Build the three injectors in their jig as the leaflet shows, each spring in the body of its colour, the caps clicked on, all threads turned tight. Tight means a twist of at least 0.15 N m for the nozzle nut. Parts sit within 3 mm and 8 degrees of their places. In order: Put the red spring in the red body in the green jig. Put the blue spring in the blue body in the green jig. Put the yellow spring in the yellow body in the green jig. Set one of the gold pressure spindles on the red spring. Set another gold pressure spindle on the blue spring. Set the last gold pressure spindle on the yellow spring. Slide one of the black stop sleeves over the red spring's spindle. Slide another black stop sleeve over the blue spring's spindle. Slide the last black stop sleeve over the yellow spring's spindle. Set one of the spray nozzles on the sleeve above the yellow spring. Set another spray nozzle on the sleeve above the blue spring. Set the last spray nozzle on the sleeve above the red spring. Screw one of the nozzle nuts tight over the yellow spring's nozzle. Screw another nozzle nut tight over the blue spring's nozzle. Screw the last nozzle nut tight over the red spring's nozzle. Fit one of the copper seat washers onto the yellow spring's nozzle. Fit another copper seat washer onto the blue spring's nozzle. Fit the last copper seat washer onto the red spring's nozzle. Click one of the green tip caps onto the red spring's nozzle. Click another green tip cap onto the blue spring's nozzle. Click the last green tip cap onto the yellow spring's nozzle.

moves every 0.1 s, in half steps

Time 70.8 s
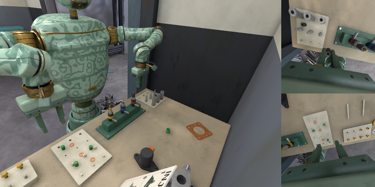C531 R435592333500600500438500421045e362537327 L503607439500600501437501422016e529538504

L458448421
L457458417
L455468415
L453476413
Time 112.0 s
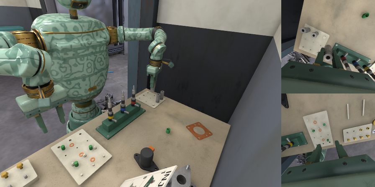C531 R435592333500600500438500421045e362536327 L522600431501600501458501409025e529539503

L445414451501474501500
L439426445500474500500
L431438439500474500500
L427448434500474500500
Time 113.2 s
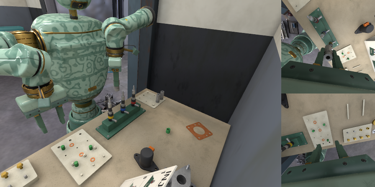C531 R435592333500600500438500421045e362536327 L478579389501600502512502401025e507513453

L447524453497476500500e457510447
L470524474497478500500
L489516491499486501500
L499506499500494500500
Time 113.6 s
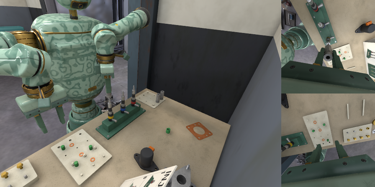C531 R435592333500600500438500421045e362537327 L470584382501600501528501404025e500515445

hold
hold
L499502501
L501508501
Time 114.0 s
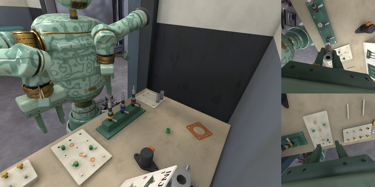C531 R435592333500600500438500421045e362537327 L471585382502600501528501404025e500515445

L501520501
L499532501
L499538501
L499536501
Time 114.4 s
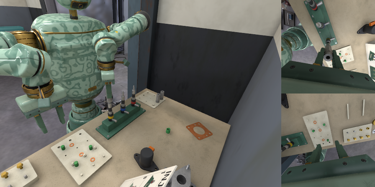C531 R435592333500600500438500421045e362537327 L471591382502600501528501404025e501518444

L499536501499500501500
L500536500
L500538500
L499536501
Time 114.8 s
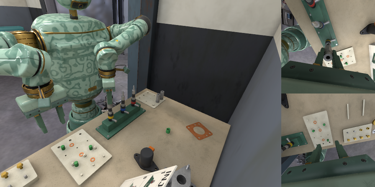C531 R435592333500600500438500421045e362537327 L471600382501600501528501404025e502523443

L499528501
L501520501
hold
L499502501
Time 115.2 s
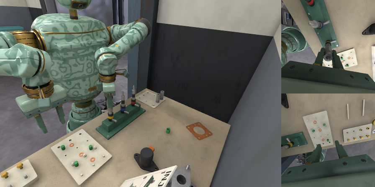C531 R435592333500600500438500421045e362537327 L471604382501600501528501404025e502526442

hold
hold
L500500500500500500505
L501502501
L501506501
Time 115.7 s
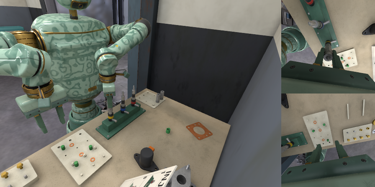C531 R435592333500600500438500421045e362537327 L471605382501600501528501404025e502526442

L499508501
L499508501
L499506501
hold
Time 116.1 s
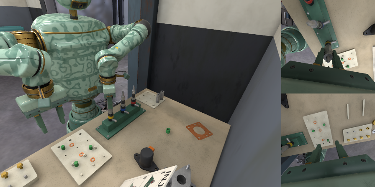C531 R435592333500600500438500421045e362537327 L471606382501600501528500404025e503527442

L500500500500508500500
L500500500500546500500
L500500500500588500500
L500498500500610500500
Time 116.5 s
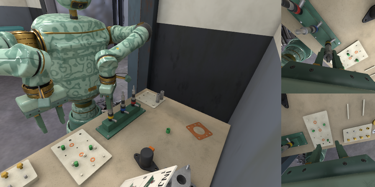C531 R435592333500600500438500421045e362537327 L471606382501600501485501401025e504530442

L500498500500616500500
L500498500500614500500
L501498501500614500500
L501498501500614500500
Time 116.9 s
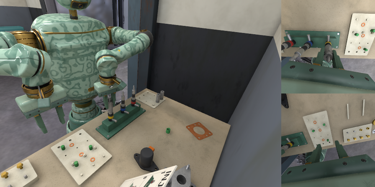C531 R435592333500600500438500421045e362537327 L471606382501600501417501445025e506539443

L501498501500614500500
L501498501500614500500e503544500
L501498501501614501500
L503498503501614501500
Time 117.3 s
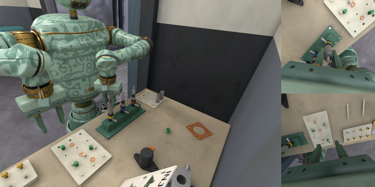C531 R435592333500600500438500421045e362537327 L470606382501600501403501525025e507547443

L503498503500614500500
L503498503500614500500
L503498503500614500500e496542504
L503498503500616500500
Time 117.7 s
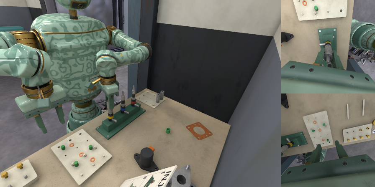C531 R435592333500600500438500421045e362537327 L470607382502600501454500589025e507555444

L504498502501614501500
L504498502501614501500
L504498502500614500500
L506498503500614500500e489538500
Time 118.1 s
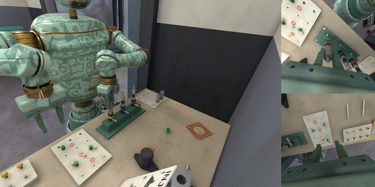C531 R434592333500600500438500421045e362536327 L470607382501600501535499594025e505563444

L506498503500614500500
L506498503500614500500
L506498503500614500500
L504498502500614500500
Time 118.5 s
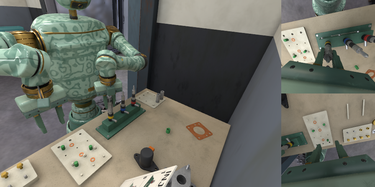C531 R434592333500600500438500421045e362537327 L470606382501600501593498537025e502570444

L504498502500614500500e497506500
L504498502500614500500e503496500
L504498502500616500500e503496503
L506498503500616500500e501500501
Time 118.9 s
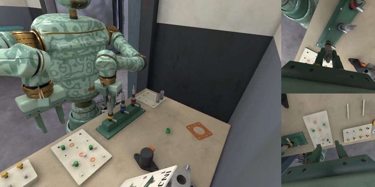C531 R435592333500600500438500421045e362537327 L470607382502600501589499455025e501571444

L506498503501614501500
L506498503501614501500
L506498503501606501511
L504498502501568501500
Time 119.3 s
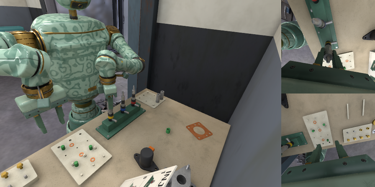C531 R434592333500600500438500421045e362537327 L470607382502600501538500408025e499575443

hold
L506498503500504500500
hold
hold
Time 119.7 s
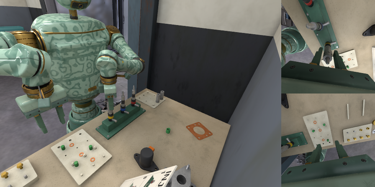C531 R435592333500600500438500421045e362537327 L471606382502600500527500404036e499576444

L496498501501490501500
L494498500501452501500
L497498500500412500500e514478500
L501500501500390500500
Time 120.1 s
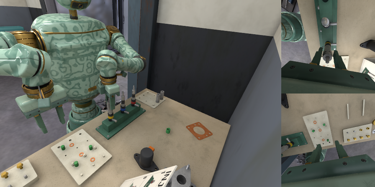C531 R435592333500600500438500421045e362537327 L471606382501600501565500424036e500573444

L499500501500386500500
L499498501500386500500e517466500
L499498501500386500500
L499498501500386500500
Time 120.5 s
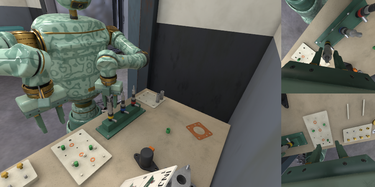C531 R435592333500600500438500421045e362537327 L471607382501600501600499497036e504566444

L500498500501386499500
L500498500501386499500e509466497
L499498501500386500500
L499498501499386499500
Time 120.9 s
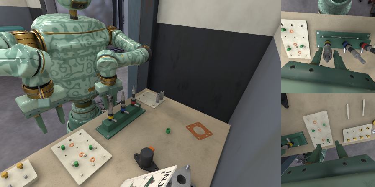C531 R435592333500600500438500421045e362537327 L471606382501600501569499573036e506558444

L500498500499386499500
L497498500500386500500
L497498500500386500500
L499498501500386500500
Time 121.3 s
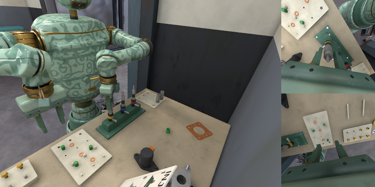C531 R435592333500600500438500421045e362537327 L471606382502600501492500600036e507550443

L499498501500386500500e499468499
L500498500500386500500
L499500501500386500500
L499500501500386500500
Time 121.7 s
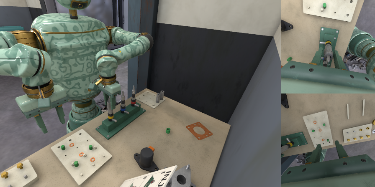C531 R435592333500600500438500421045e362536327 L471606382501600501427501568036e507542443

L500498500500388500500
L500498500500386500500
L499498501500386500500
L499498501500386500500
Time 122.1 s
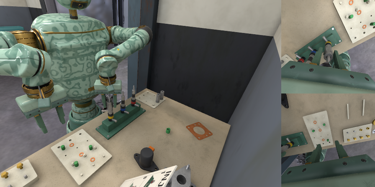C531 R435592333500600500438500421045e362536327 L471606382501600501402502481036e505534442

L499498501500386500500
L499500501500386500500
L499500501500386500500
L500498500500386500500
